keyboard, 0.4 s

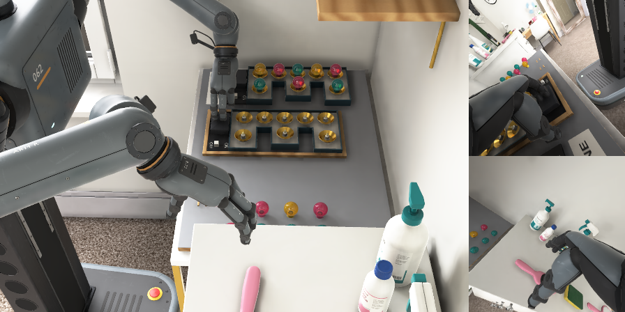R -57 688 539, -1 100 -1, 99 1 -15, 96, tips 17 -13 122, 29 106 123, 6 107 125, -18 107 121. L -66 1016 1175, 1 100 -2, 5 2 100, 69, tips 17 -3 123, 27 -88 124, 6 -88 123, -13 -40 66. Camera 1850, -2 72 70, 100 3 0

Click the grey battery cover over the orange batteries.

L> d1 r10 s1 k1 z3 index 0 -1 1 middle 0 -1 0
